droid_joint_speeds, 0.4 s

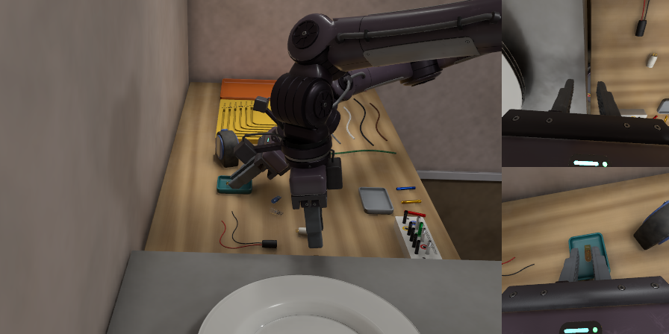R joints 55 27 -63 80 -39 -57 -79, 695 -106 870, 70 -6 -71, -9 -100 -1, 19. L joints 114 15 -133 66 -75 42 -53, 573 189 954, -17 2 -99, -12 -99 0, 34. Torso joints 699. Camera 682 918 1450, -1 -88 -47, -100 0 3

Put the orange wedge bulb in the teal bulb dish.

[0.00, 0.00, 0.05, 0.03, -0.07, -0.03, 0.02, 0.83, 0.00, 0.00, 0.00, 0.00, 0.00, 0.00, 0.00, 0.69, 0.000]
